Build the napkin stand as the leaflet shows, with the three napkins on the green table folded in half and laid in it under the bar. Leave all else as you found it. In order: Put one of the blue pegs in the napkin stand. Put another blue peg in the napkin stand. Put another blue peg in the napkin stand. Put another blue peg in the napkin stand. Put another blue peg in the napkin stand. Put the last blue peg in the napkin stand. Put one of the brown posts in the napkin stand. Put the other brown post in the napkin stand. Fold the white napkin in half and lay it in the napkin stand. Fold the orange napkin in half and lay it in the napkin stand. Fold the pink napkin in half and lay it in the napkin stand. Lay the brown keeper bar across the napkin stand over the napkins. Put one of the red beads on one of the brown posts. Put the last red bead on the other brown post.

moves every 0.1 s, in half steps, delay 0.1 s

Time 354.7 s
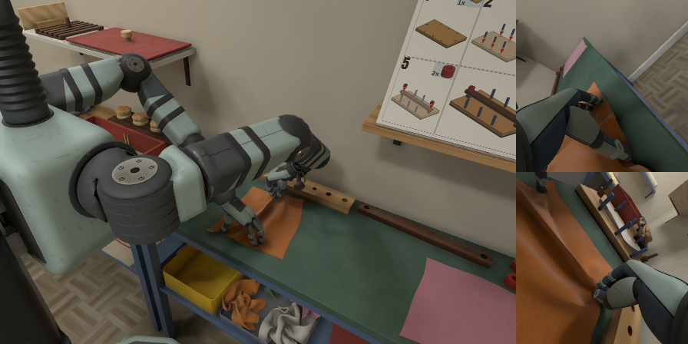C536 R517671457500600501411499546000t513537602i514547606m504545604r489540602e515584394 L492671415501600499409501543081t513511603i518413605m503406604r489410603e426574453

Li500494498m501511502
Lt500497501
Li500497499m500511502
Lt500497501i500501500m500512502
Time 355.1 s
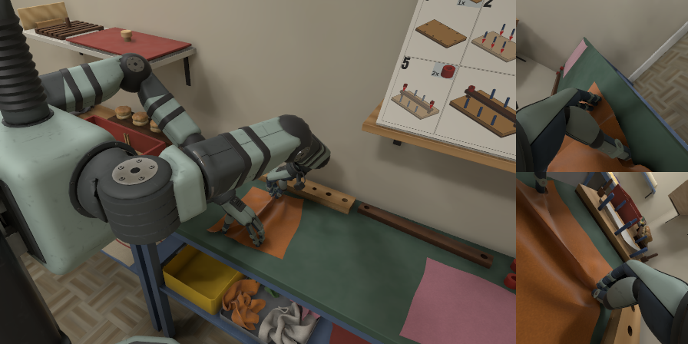C536 R517671457500600501411499546000t513537602i514547606m504545604r489540602e515583394 L493671415501600499409501542081t513511603i518409603m503408605r489410603e426574453

Lt500496501i500502501
Li500502501m500512502
Lm500512502
Lt500497501
Lt500497501
Lm500512502
hold
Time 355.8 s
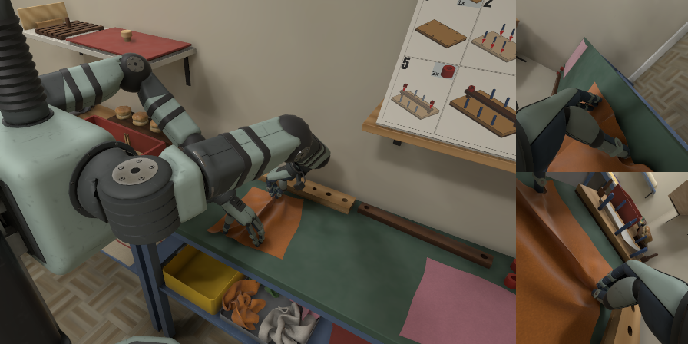C536 R517671457500600501411499546000t513537602i514547606m504545604r489540602e515583394 L493671415501600499410502543081t513509604i518411604m503410605r489410603e426574453

L497500500500500500500
L494502503501502501500t500497500
L493502504501504504500
L494500503501504504500m500506501
L494498503501504504500t500502500m501505500
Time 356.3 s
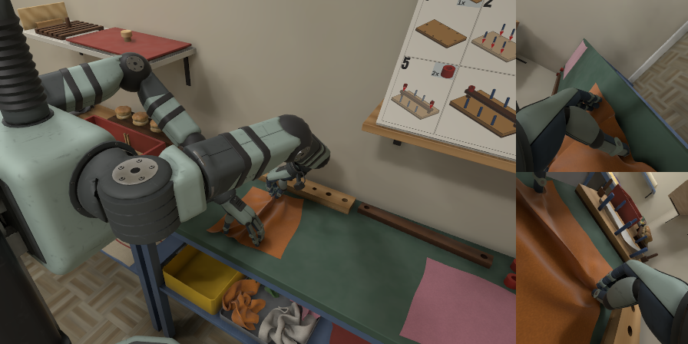C536 R517671457500600501411499546000t513537602i514547606m504545604r489540602e515583394 L493671415501600499410501544080t513506604i518411604m503415606r489410603e426574453

L496498501t500504500m501504500
L497498500501502501500m500501500
L497498500t500502499m500499500
Lm500497500
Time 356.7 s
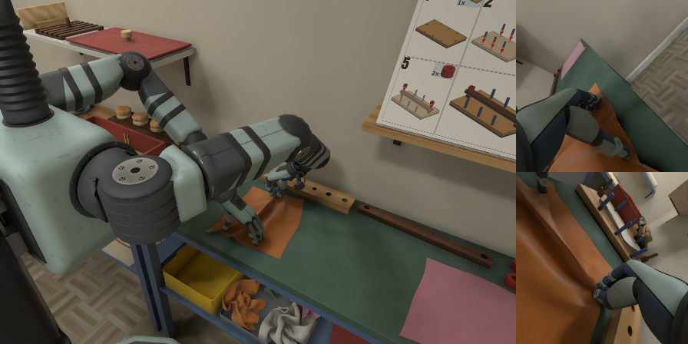C536 R517671457500600501411499546000t513537602i514547606m504545604r489540602e515583394 L492670416500600500411500546081t513510604i518411604m504418606r489410603e427573453

Lm500496500
Lt500501500m500495499
Lt500492502i500503501m500502499r501503500
Lt500490501i500505501m500503499r501505500
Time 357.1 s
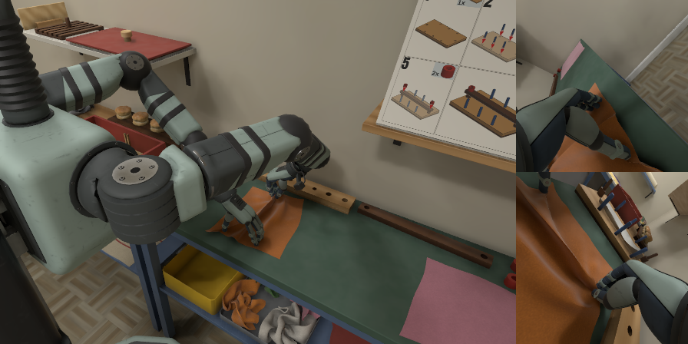C536 R517671457500600501411499546000t513537602i514547606m504545604r489540602e515583394 L492670416499600500411499546081t513511603i518411604m504413606r489410603e427573453

Lm500504500
Lt500495500i500505500m500505500r500503499
Lt500495500i500505500m500505500r500503499
Lt500494500i500505500m500505500r500504500
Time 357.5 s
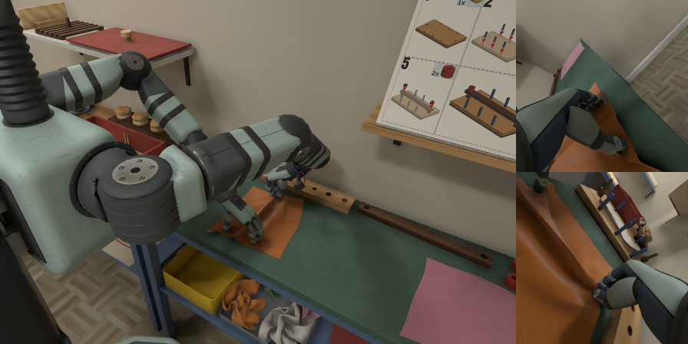C536 R517671457500600501411499546000t513537602i514547606m504545604r489540602e515583394 L492670416499600500411499546069t513500604i517418605m504419605r490416602e427573453

Lt500494500i500505500m500505500r500505500
Lt500494500i500505500m500505500r500506500
Lt500495500i500505500m500505500
Lt500495500i500505500m500505500r500505500
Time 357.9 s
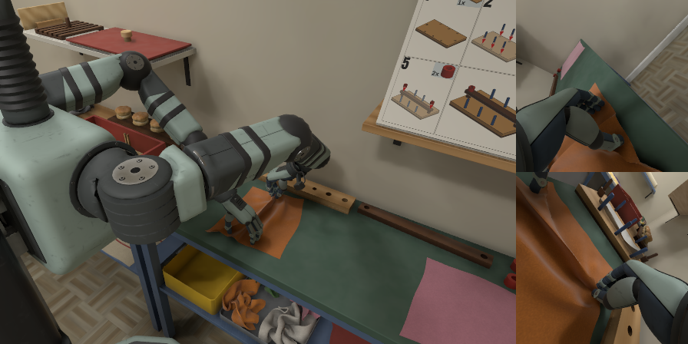C536 R517671457500600501411499546000t513537602i514547606m504545604r489540602e515583394 L492670416499600500411499546055t513493604i517424605m504426605r490422602e427573453

Lt500496500i500505500m500505500r500505500
Lt500496500i500505500m500505500r500505500
Lt500496500i500505500m500505500r500505500
Li500505500m500505500r500505500
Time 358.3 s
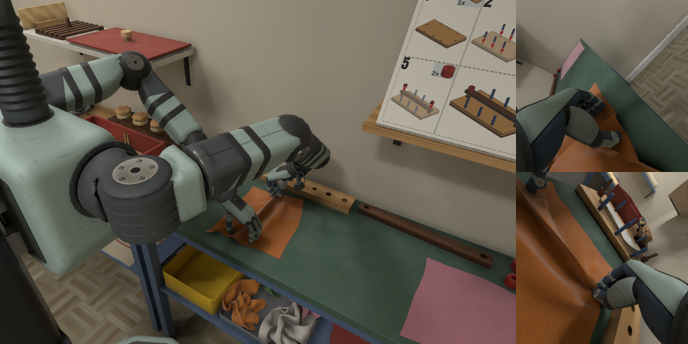C536 R517671457500600501411499546000t513537602i514547606m504545604r489540602e515583394 L492670416499600500411499546044t513488604i517431605m504432605r490428602e427573453

Lt500497500i500505500m500505500r499505500
Lt500497500i500505500m499505500r499505500
Lt500497500i500505500m499505500r500505500
Lt500497500i500505500m500505500r500505500
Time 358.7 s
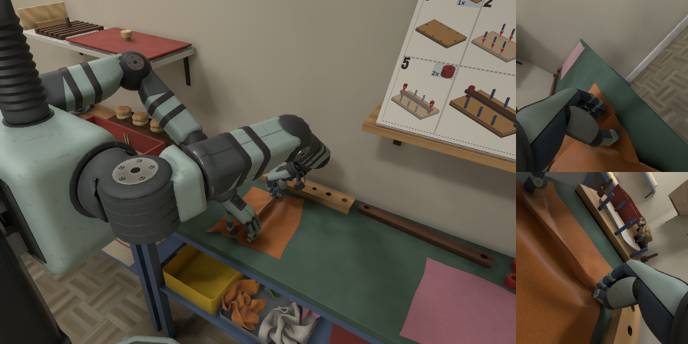C536 R517671457500600501411499546000t513537602i514547606m504545604r489540602e515583394 L492670416499600500411499546035t513485604i517437605m503438605r489434602e427573453

Lt500496500i500505500m500505500r500505500
Li500505500m500505500r500505500
Lt500496500i500505500m500505500r500505500
Lt500496500i500505500m500506500r500505500
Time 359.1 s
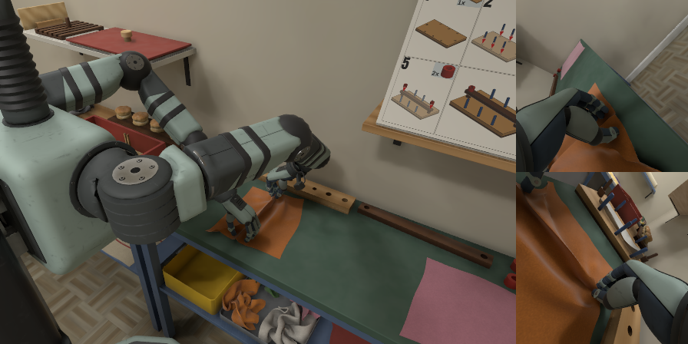C536 R517671457500600501411499546000t513537602i514547606m504545604r489540602e515583394 L492670416499600500411499546025t513481604i517443605m503444605r489440602e427573453

Lt500496500i500505500m500506500r500505500
Lt500496500i500505500m500506500r500505500
Lt500496500i500505500m500506500r500505500
Lt500496500i500506500m500506500r500505500
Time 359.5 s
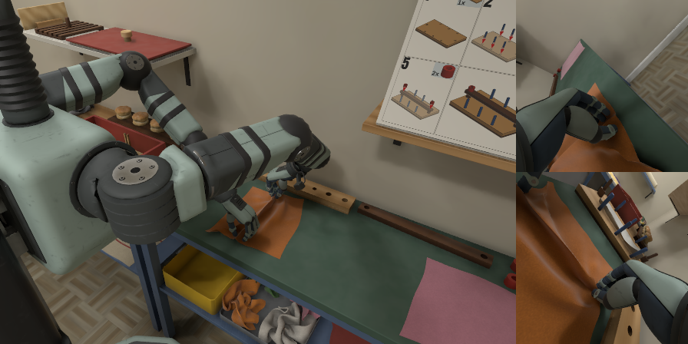C536 R517671457500600501411499546000t513537602i514547606m504545604r489540602e515583394 L492670416499600500411499546014t513477604i517449606m503451606r489446602e427573453

Lt500495500i500506500m500506500r500505500
Lt500495500i500506500m500506500r500505500
Lt500495500i500506499m500506499r500505500
Lt500495500i500507498m500505499r500505500
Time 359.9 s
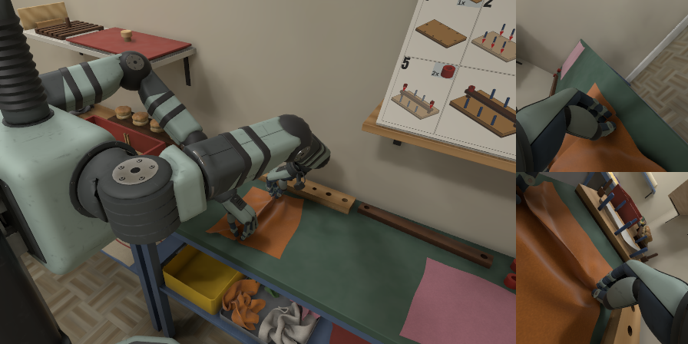C536 R517671457500600501411499546000t513537602i514547606m504545604r489540602e515583394 L492670416499600500411499546002t513471605i517455606m503458606r489452602e427573453

Lt499495500r500505500
Lt500494500r500505500
Lt500492499r500505500
Lt501492497i500502499m501503498r500504500
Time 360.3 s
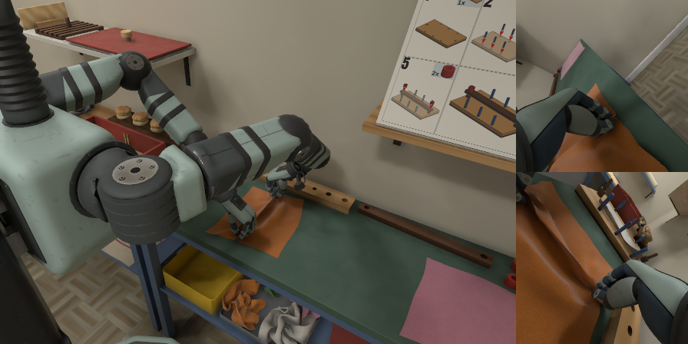C536 R517671457500600501411499546000t513537602i514547606m504545604r489540602e515583394 L492670416499600500411499546000t512470606i518459605m503460606r489458602e427573453

Lt502482493i499508497m501506497
Lt503473488i498514494m501509495
Lt503471486i498515493m501510495
hold
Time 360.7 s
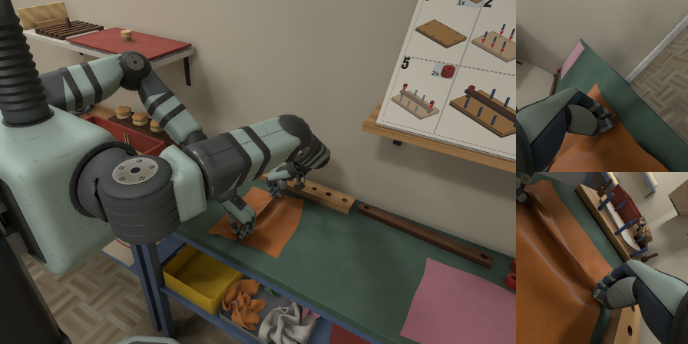C536 R517671457500600501411499546000t513537602i514547606m504545604r489540602e515583394 L492670416499600500411499546000t513468605i519459605m505460606r489461602e427573453

hold
hold
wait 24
R499494499 L497494500
R497490497 L497490500
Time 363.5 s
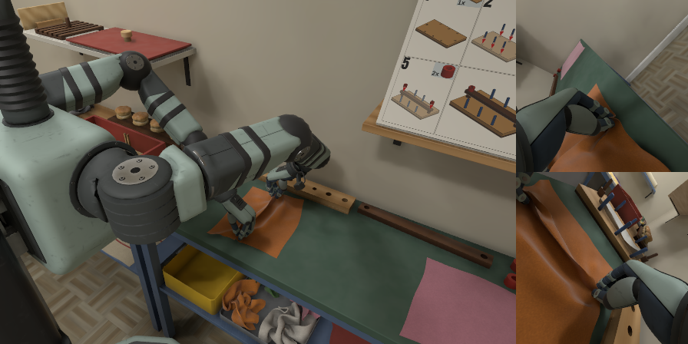C536 R517671457500600501411499546000t513537602i514547606m504545604r489540602e516583394 L492670416499600500411499546000t513467605i519459605m504460606r489461602e426573453

R496486499500502500500 L497486500500502500500
R496482499 L497482500
R496476496500502500500 L497476500499502499500
R499472496500504500500 L497472500499502499500
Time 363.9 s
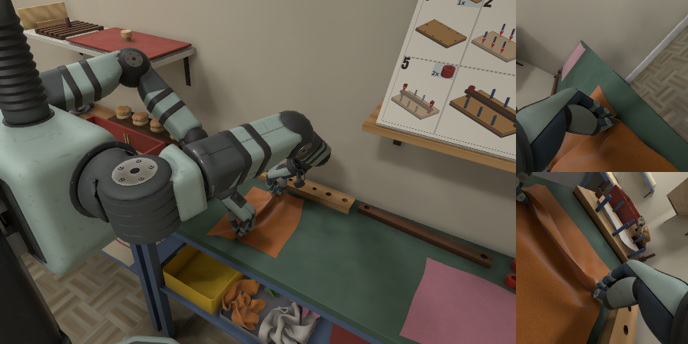C536 R517668457500600501412499547000t513537602i514547606m504545604r489540602e516579393 L492667416499600500412499547000t513467605i519459605m504460606r489461602e426570453

R497468497 L496468501500504500500
R496464499500504500500 L496466501500504500500
R496458499499504499500 L497460503500504500500
R496456499499504499500 L494456503500504500500
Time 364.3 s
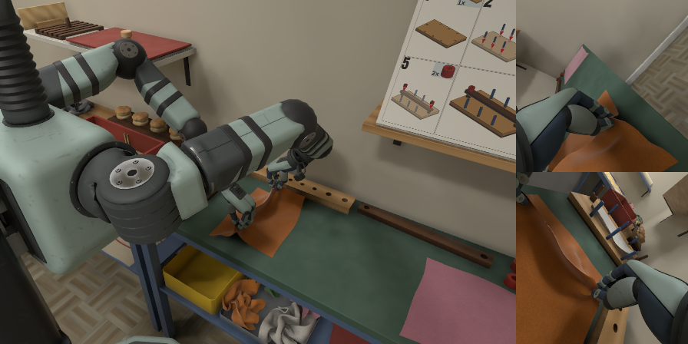C536 R517661457500600501413500550000t513537602i514547606m504545604r489540602e517572392 L492660416500600500413500549000t513467605i519459605m504460606r489461602e424564454

R496454501500504500500 L493454504500504500500
R494454503500504500500 L493454504500504500500
R494454503 L492454506500504500500
R494454503500502500500 L492456509
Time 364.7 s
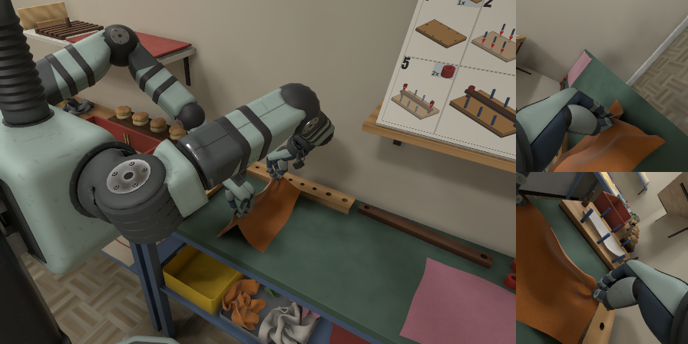C536 R516651457500600500415500552000t513537602i514547606m504545604r489540602e516564390 L491650417500600500415500552000t513467605i519459605m504460606r489461602e420556454

R492454506500504500500 L490456507500504500500
R492454509 L489456509e477478509
R487456510500502500500 L487456510500502500500
R486456511 L486456514
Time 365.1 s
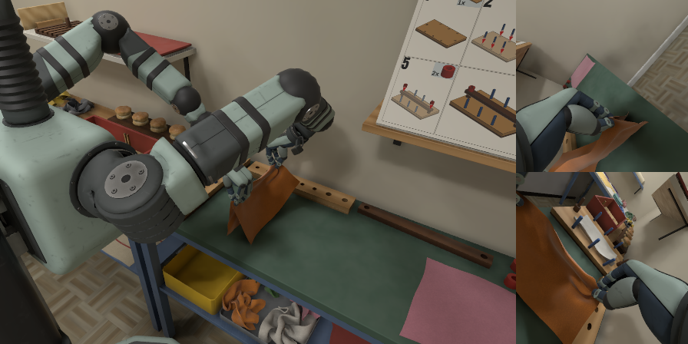C536 R515642459500600500416500554000t513537602i514547606m504545604r489540602e515558389 L489640419500600500416500554000t513467605i519459605m504460606r489461602e415550455

R483458514500502500500 L482460516500502500500
R482460516 L479462516
R478462517 L479462516
R476462519 L478464520500502500500
